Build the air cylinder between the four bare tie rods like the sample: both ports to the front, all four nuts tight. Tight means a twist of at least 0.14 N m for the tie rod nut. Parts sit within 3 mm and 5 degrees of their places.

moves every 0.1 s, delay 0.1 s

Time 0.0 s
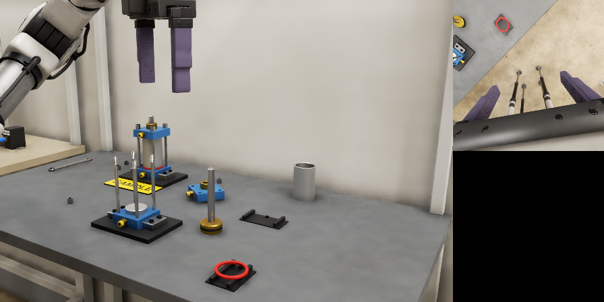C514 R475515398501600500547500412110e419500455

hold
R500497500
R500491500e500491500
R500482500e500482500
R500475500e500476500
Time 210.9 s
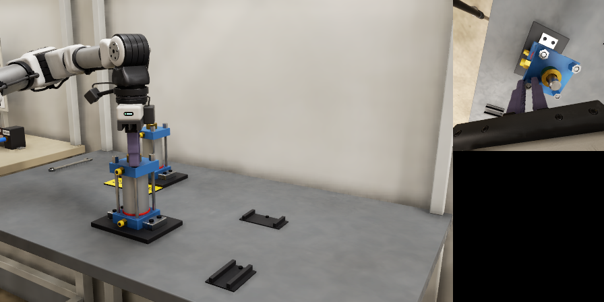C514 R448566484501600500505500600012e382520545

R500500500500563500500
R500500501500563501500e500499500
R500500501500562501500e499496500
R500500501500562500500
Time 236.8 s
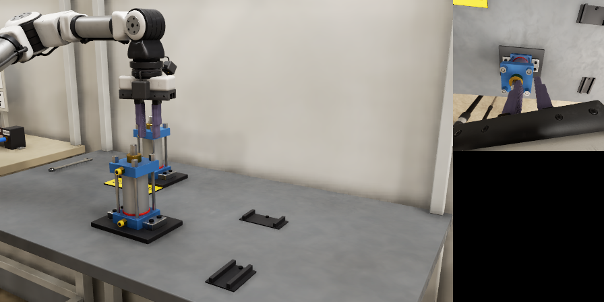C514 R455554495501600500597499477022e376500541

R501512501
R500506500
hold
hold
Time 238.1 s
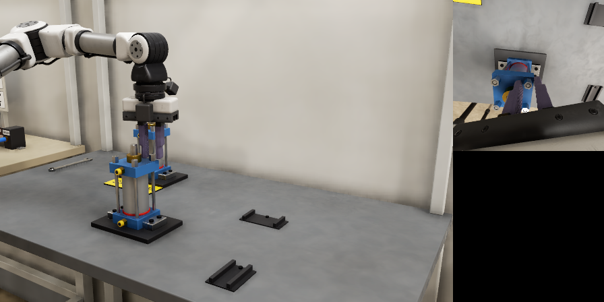C514 R456566496501600501597499477022e378505542

R500500500
R500500500500500500478
hold
hold
hold
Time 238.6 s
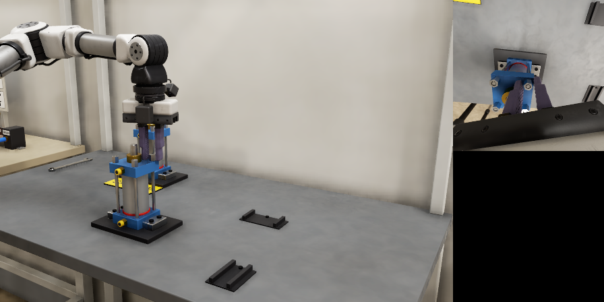C514 R456566496501600501597499477014e378505542

hold
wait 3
R501500500500515500500
R501500500500530500500
R501500500500538500500
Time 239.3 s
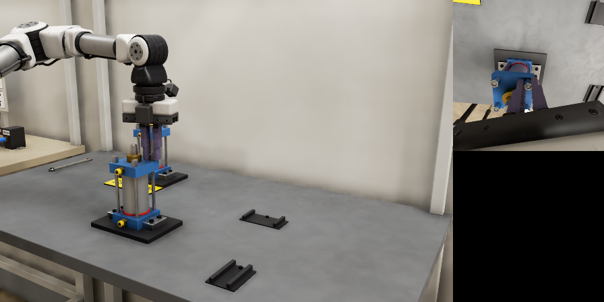C514 R456566496501600501596500471012e378505543

R501500500500538500500
R501500500500539500500
R501500500500537500500
R501500500500525500500
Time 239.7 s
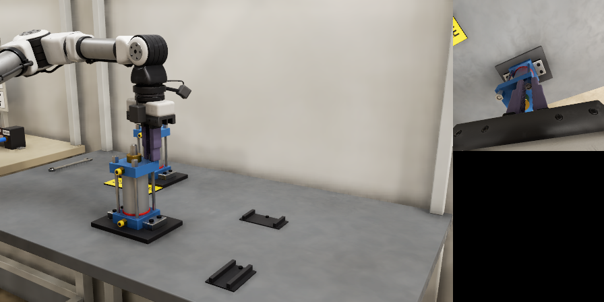C514 R456566496501600501568500427012e378510544

hold
hold
hold
R500500499500501500515
R500500499500501500505
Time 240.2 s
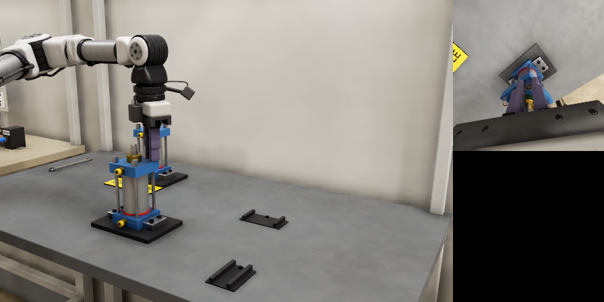C514 R456566496501600501551500414013e379512544

hold
hold
R500496501
R500490501
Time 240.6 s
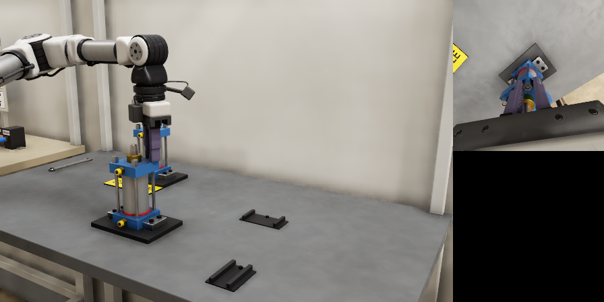C514 R456566495501600501551500414018e379512544

R500477501500500500540
R500461500500500500540
R500451500500500500540
R500447500500500500540
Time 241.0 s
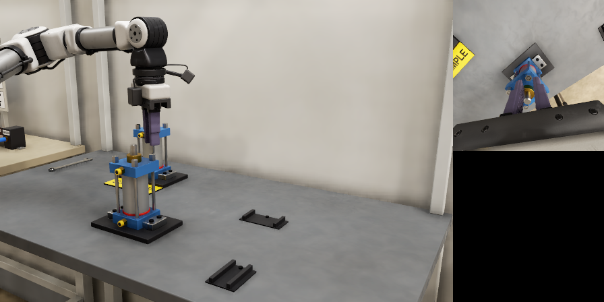C514 R456554496501600501551500414018e379508543

R500455500500500500540
R500468500500500501540
R499483500500500501533
R500493500
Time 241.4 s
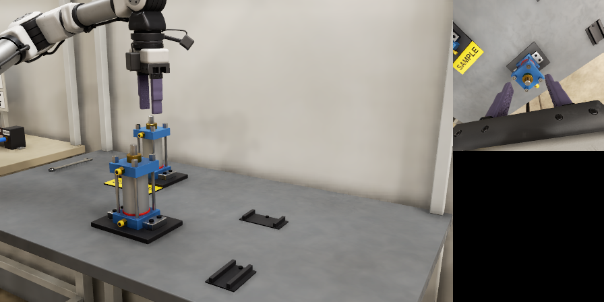C514 R456538495501600501551500414058e379500540

hold
hold
hold
hold
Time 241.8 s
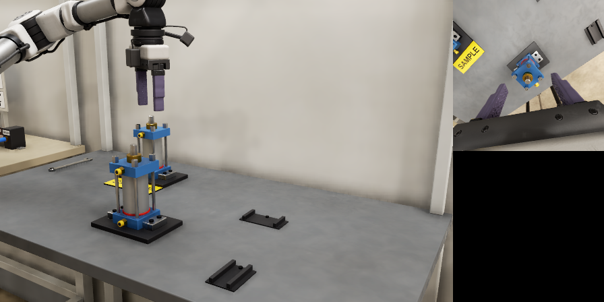C514 R456537495501600501551500414080e379499540

hold
hold
hold
hold
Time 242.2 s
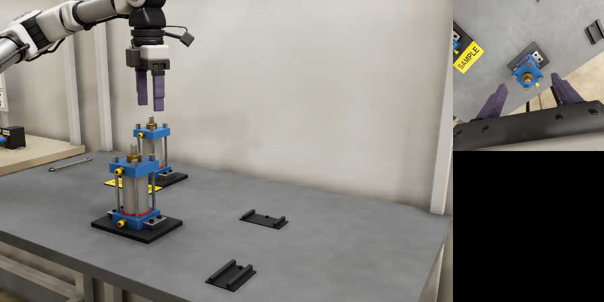C514 R456537495501600501551500414080e379499540

hold
hold
hold
hold
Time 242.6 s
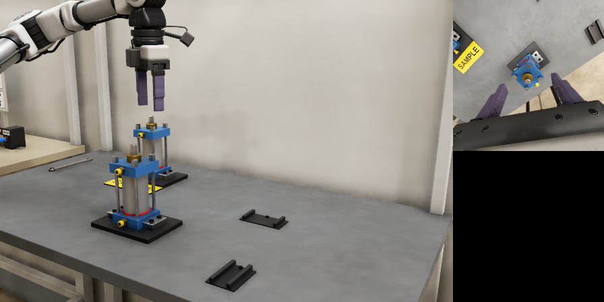C514 R456537495501600501551500414080e379499540

done
